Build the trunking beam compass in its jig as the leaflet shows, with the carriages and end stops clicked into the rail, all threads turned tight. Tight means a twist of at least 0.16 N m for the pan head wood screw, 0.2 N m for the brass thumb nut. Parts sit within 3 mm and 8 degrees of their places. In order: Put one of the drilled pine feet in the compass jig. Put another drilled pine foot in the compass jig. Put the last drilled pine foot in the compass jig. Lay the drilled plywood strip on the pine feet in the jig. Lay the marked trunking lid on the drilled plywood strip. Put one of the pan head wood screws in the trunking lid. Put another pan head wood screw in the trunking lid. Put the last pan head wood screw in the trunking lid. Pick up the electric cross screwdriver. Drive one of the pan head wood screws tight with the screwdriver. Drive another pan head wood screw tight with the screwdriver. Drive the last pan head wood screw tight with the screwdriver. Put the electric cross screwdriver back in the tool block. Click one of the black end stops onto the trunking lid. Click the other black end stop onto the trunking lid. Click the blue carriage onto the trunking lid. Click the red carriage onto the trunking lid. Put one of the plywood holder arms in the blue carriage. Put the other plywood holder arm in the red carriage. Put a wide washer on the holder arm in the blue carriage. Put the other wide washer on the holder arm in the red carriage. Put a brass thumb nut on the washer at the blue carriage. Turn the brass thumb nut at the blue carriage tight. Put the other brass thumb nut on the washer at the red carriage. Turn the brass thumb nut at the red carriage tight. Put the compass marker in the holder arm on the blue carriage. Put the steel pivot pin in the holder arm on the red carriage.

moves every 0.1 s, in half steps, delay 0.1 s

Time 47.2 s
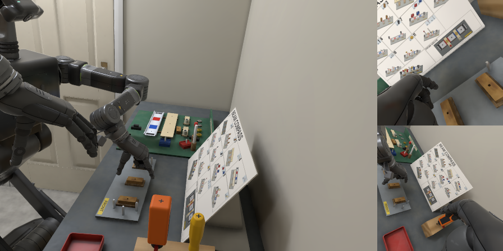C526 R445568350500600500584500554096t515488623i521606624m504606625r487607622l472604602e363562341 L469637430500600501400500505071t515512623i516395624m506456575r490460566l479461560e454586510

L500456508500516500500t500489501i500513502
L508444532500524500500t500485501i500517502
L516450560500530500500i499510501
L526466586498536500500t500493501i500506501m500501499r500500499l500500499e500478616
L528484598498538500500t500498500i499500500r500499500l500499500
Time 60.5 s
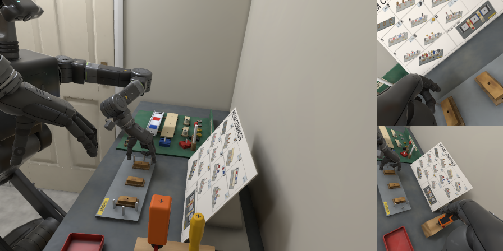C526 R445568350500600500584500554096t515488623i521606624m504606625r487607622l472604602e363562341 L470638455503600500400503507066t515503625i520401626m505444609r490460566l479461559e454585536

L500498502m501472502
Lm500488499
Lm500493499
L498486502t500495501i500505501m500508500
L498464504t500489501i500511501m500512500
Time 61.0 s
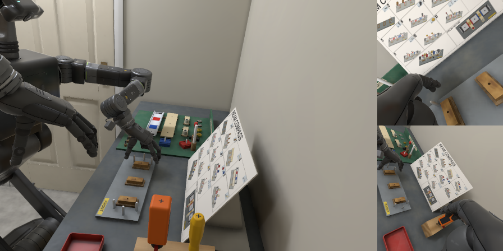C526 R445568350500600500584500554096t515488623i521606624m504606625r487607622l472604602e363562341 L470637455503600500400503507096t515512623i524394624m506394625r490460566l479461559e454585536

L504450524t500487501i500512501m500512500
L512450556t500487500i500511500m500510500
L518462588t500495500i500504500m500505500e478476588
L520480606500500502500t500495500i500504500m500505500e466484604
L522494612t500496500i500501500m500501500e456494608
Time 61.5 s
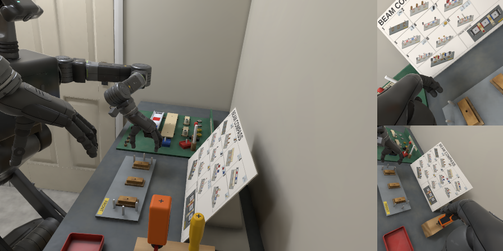C526 R445568350500600500584500554096t515488623i521606624m504606625r487607622l472604602e363562341 L472628465503600500400503507071t515496624i523410626m506410625r490460566l479461559e452580546

L524498614t500489500i500504500m500504499r500500499l500500499e446498610
L522498612t500499500i500499500m500501500r500500501l501500500e440498600
L522498612500498502500t500502500i500501500e434498594
L522498614i500501500r500500501l500500501e428500588
L522498612e424498582
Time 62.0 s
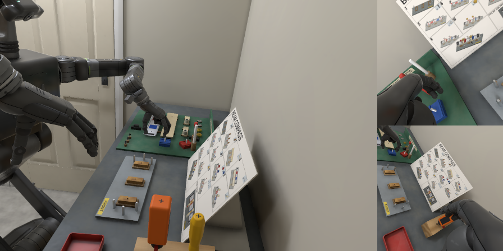C526 R445568350500600500584500554096t515488623i521606624m504606625r487607622l472604602e363562341 L479627496501600500400501506065t515492624i523411626m506413625r490460566l479461559e434579578

L522498612
L524500612
L524498612
L522498612
L522498612
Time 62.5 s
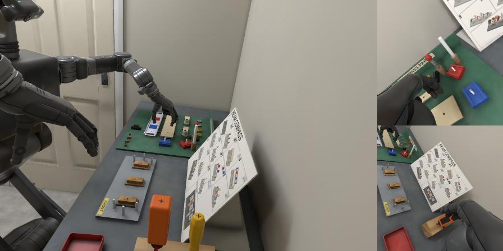C526 R445568350500600500584500554096t515488623i521606624m504606625r487607622l472604602e363562341 L485627522501600500400501506065t515493624i523413626m506413625r490460566l478461560e419579592

L522498608500500502500
L520504596
L516512580
L510522556
L504528530
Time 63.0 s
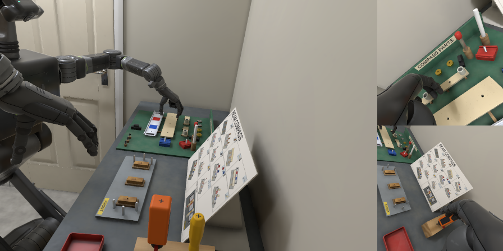C526 R445568351500600500584500554096t515488623i521606624m504606625r487607622l472604602e363562341 L491629548500600500400500506065t515493624i523413626m506413625r490460566l478461560e405579599

L502526508
L500512500
hold
hold
hold
hold
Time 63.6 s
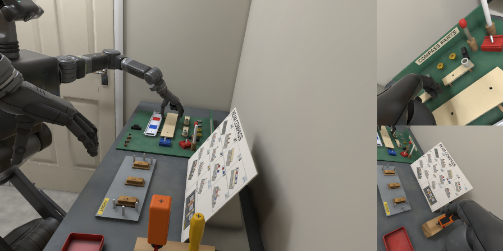C526 R445568350500600500584500554096t515488623i521606624m504606625r487607622l472604602e363562341 L492634551500600500400500506065t515493624i523413626m506413625r490460566l478461560e403579600

hold
hold
L498498496
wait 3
L500512500
L500526500500498500500
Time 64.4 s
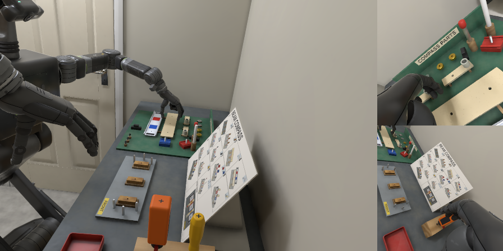C526 R445568350500600500584500554096t515488623i521606624m504606625r487607622l472604602e363562341 L491634551500600500400500506065t515493624i523413626m506413625r490460566l478461560e403579600

L500536500
L498536500
L498532500
L498520500
L498510500
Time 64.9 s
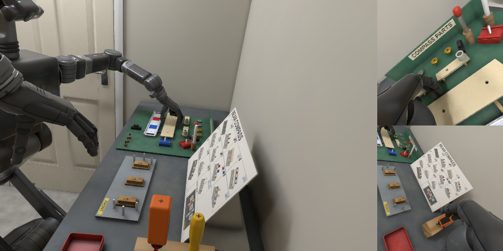C526 R445568350500600500584500554096t515488623i521606624m504606625r487607622l472604602e363562341 L492642551500600500400500505065t515493624i523413626m506413625r490460566l478461560e405580599

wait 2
L500498500
hold
Lt500494500i500504500m500505500
hold
Li500504500m500505500
Lt500501500i500504500m500501500
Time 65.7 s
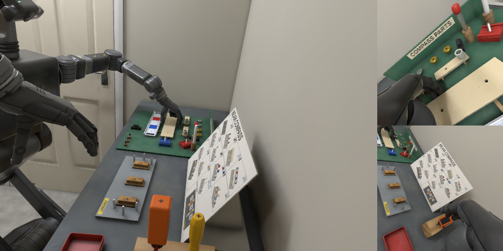C526 R445568350500600500584500554096t515488623i521606624m504606625r487607622l472604602e363562341 L492644551500600500400500505059t515490624i523416626m506416625r490460566l478461560e405580599

Li500504500
Lt500494500i500502500m500503500
Lt501480498i500506499m500509498r500500497l501500498
Lt502468495i499512499m500514497
L498494500t503467493i499515498m500515496r500500497l501500497
L498488500t502467493i499517498m500517496r500500497l501500497
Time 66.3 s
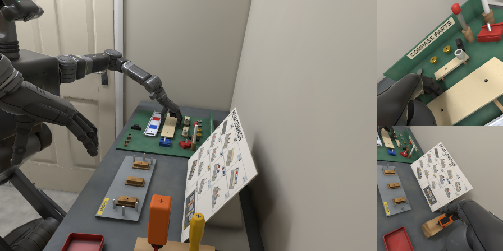C526 R445568350500600500584500554096t515488623i521606624m504606625r487607622l472604602e363562341 L492644551500600500400500505055t515488624i524418625m506418625r490460564l479461558e405580599

L498476500r500500497
L498460500m499518496r500500497l500500498
L498444486r500500497l500500498
L492434464
L488442434t503467492m500517496r500499497l500499498
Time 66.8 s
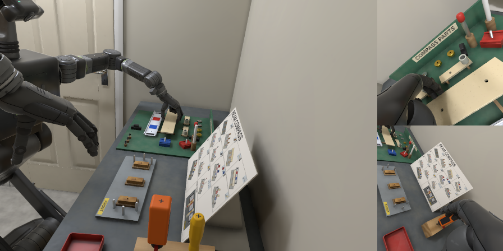C526 R445568351500600500584500554096t515488623i521606624m504606625r487607622l472604602e363562341 L491637551500600500400500505054t515488625i524419626m506419625r491460560l479461555e404579599

L484466412
L482486396e558498474
L480494392r499499499l500499498e564496466
L480496394
L478500392
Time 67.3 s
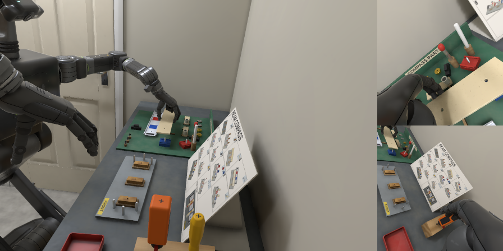C526 R445568350500600500584500554096t515488623i521606624m504606625r487607622l472604602e363562341 L488628529500600500400500505054t515487624i524419626m507418625r490459557l479459552e415579594

L480498392r500499499
L480498392
L480498394
L478498392e572498420
L480498394
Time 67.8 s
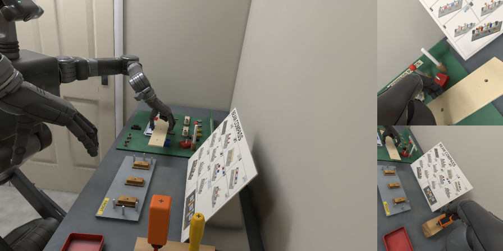C526 R445568350500600500584500554096t515488623i521606624m504606625r487607622l472604602e363562341 L482629498500600500400500505054t515487624i524419626m507418625r490458556l478459551e437580574

L480496394
L478498394
L478498394e550500398
L480498394e544496392
L480496394e536498392
